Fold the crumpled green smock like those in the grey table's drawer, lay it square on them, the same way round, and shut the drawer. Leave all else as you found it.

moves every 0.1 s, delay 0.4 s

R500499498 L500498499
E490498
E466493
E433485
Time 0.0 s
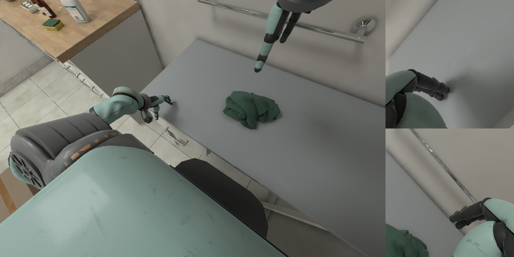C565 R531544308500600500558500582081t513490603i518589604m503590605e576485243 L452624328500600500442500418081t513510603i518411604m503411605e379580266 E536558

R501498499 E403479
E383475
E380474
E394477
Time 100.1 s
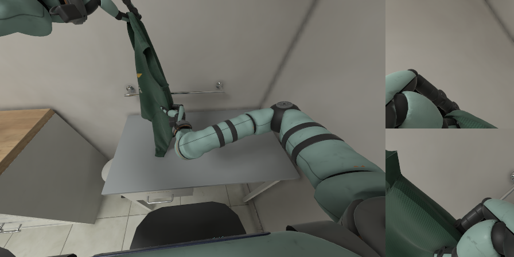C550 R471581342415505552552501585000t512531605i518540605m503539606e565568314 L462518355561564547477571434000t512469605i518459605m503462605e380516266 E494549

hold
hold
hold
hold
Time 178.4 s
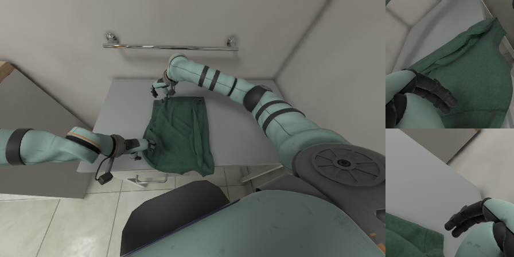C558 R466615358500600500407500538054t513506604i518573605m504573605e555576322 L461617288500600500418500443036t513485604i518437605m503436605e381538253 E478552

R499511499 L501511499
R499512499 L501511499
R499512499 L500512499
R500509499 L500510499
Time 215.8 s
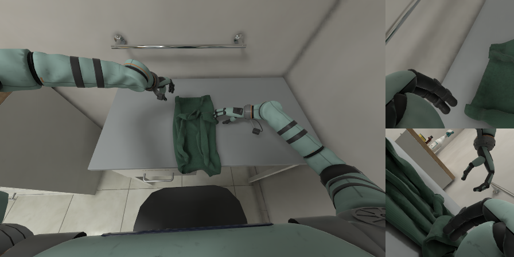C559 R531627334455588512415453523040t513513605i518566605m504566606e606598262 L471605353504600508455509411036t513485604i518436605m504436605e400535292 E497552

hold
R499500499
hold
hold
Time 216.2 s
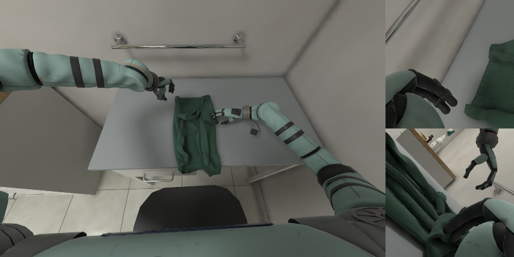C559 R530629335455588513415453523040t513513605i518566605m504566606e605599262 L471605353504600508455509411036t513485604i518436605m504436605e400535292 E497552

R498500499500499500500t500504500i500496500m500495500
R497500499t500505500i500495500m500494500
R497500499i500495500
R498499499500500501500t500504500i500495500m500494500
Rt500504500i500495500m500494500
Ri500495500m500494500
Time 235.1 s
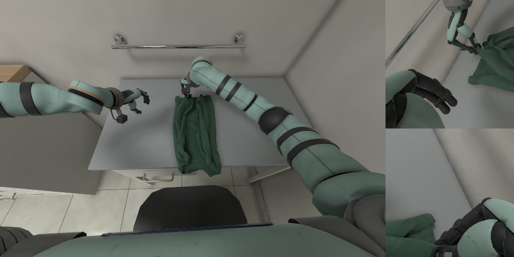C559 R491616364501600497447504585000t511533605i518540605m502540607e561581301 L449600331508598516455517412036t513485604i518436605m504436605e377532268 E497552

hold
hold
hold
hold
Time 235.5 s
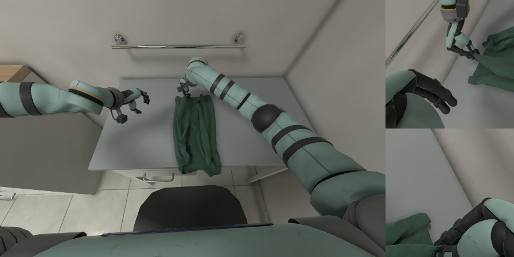C559 R490619369503600495453506588000t511533605i518540605m502540607e556579302 L449600331508598516455517412036t513485604i518436605m504436605e377532268 E497552

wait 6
R499503499
R497508499500499500500
R496510499499498499500
R495509500499498499500
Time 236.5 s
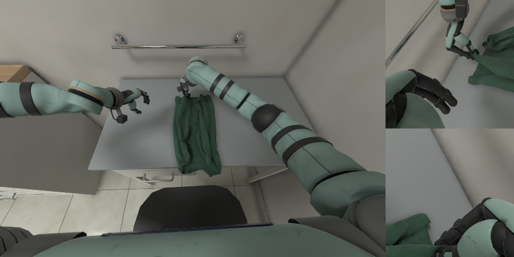C559 R490619369502600495453506588000t511533605i518540605m502540607e556579302 L449600331508598516455517412036t513485604i518436605m504436605e377532268 E497552

R495508500499498500500
R496509499
R496509499500498500500
R497508499500498499500
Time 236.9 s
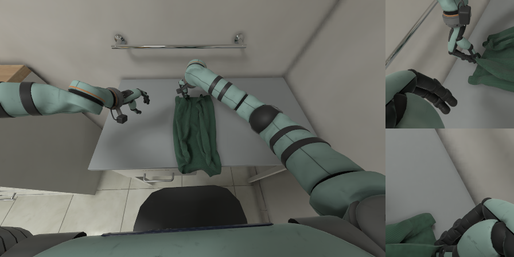C559 R488622369503600494452507588000t511533605i518540605m502540607e554580302 L449600331508598516455517412036t513485604i518436605m504436605e377532268 E497552

R498504499
hold
hold
hold
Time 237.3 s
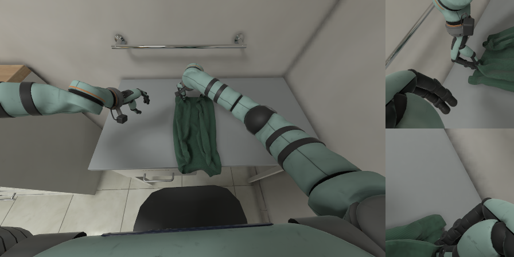C559 R486627369504600493450508586000t511533605i518540605m502540607e550580301 L449600331508598516455517412036t513485604i518436605m504436605e377532268 E497552

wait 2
R501498498499500500500t505526487i498485492m502491494
Rt503510495i500501500m501502498
R501498499499500501500t502491499i500513501m500514499
Rt501484500i500519500m499517499
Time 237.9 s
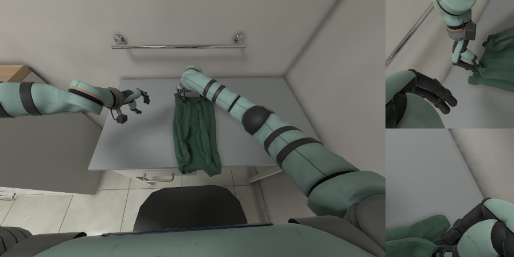C559 R485628369505600493449508586000t511533605i518540605m502540607e549580301 L449600331508598516455517412036t513485604i518436605m504436605e377532268 E497552

Rt502482500i499519499m500516499
Rt501488500i500512499
Rt500496500i500504500
hold
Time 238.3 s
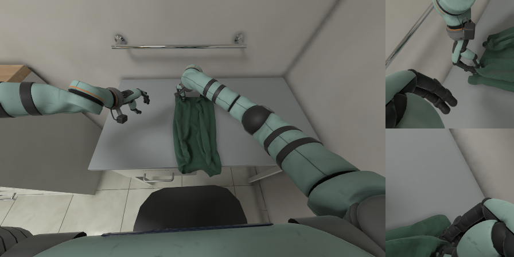C559 R485628369504600492449509586003t512532604i518547606m503548606e549580301 L449600331508598516455517412036t513485604i518436605m504436605e377532268 E497552

R501495499
R501492499
R500491499
R500491500
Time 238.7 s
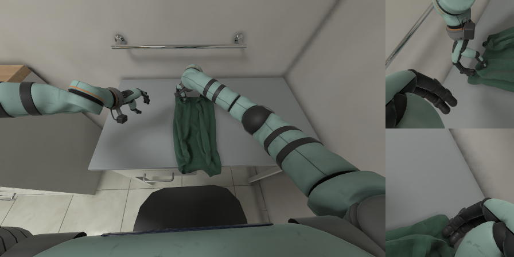C559 R485628369504600492449509586031t513517604i518561605m504561605e549580301 L449600331508598516455517412036t513485604i518436605m504436605e377532268 E497552

R500492500
R500492499
R500491499
R501491499501500500500
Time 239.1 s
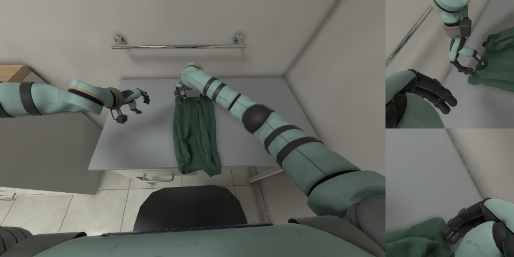C559 R485626369504600492449509586031t513518604i518561605m504561605e549579302 L449600331508598516455517412036t513485604i518436605m504436605e377532268 E497552

R503488496502500501500 L503499497501500499500
R506486493504500502500 L506499494502500499500
R508485493505500503500 L507499493503500499500
R508484493505500503500 L507499494503500498500
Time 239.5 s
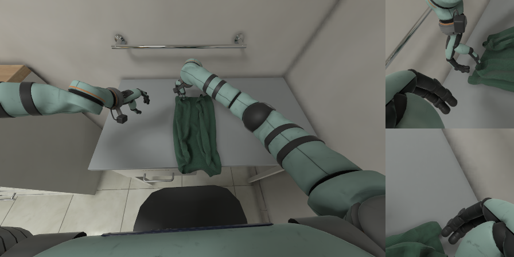C559 R485623370504600492449509586030t513518604i518561605m504561605e548578302 L449600331508598516455517412036t513485604i518436605m504436605e377532268 E497552

R508485493504500503500 L507500493502500498500
R508485493505500503500 L506500493502500499500
R508485493505500503500 L507500494503500499500
R509486491504500503500 L507501494503500499500
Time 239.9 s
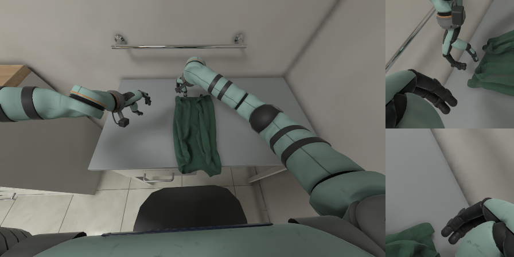C559 R487617368501600498449502586030t513518604i518561605m504561605e555580302 L451600330509598519455521413036t513485604i518436605m504436605e376533268 E497552

R515490484504500503500 L509501493502500499500
R522494478505500503500 L512501493502500499500
R525496474505500503500 L513501494503499499500e505506509
R525496474504500503500 L512500494503499499500e505507508
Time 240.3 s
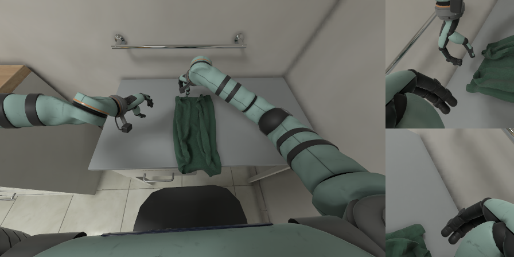C559 R490611365496600506449493586030t513518604i518561605m504561605e562582301 L454601327512597522456525414036t513485604i518436605m504436605e376536268 E497552

R525497474504499503500 L512500493503500499500e504509507
R525497474504499503500e533507481 L512501494503500499500
R524496474504500503500e531505480 L512501494502499498500
R524496474505500502500 L512501493502499498500
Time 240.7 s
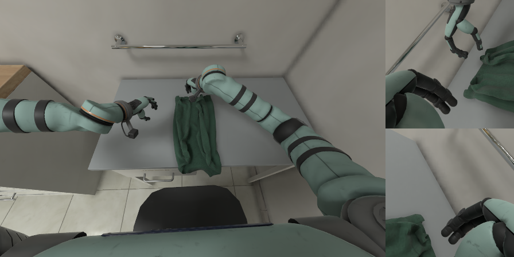C559 R499609356492599514450484585030t513518604i518561605m504561605e575587295 L458602325513596526457529414036t513485604i518436605m504436605e377539270 E497552

R525497474504500502500 L511501493503500499500
R525497474504500503500 L512501494503500499500
R524497474504500503500 L512501494502499499500
R524496474505500503500 L512501494502499499500
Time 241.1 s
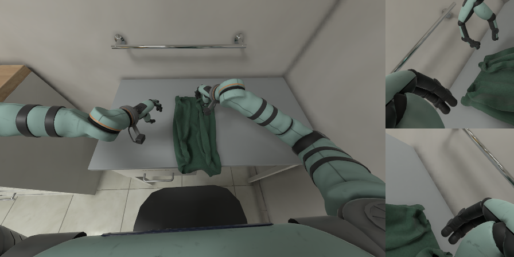C559 R509607345487597521450476583030t513518604i518561605m504561605e589591287 L463603323515594530459533415036t513485604i518436605m504436605e378543273 E497552

R524497474505500503500 L511501494503500499500
R524497474504500503500 L511501494503500499500
R524496474504500502500 L511501493503499499500
R522497476504500502500 L511501494502499498500
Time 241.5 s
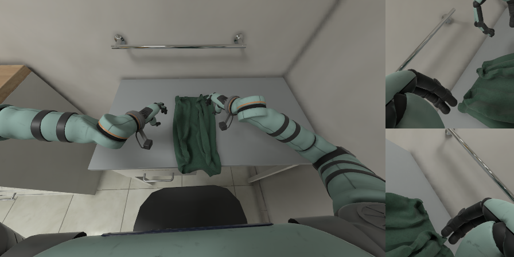C559 R520606334483595528452467581030t513518604i518561605m504561605e602593275 L468604321516593533460537416036t513485604i518436605m504436605e381549277 E497552

R513498486503500502500 L507500496
R504499496 L501499498501500500500
hold
R499499500
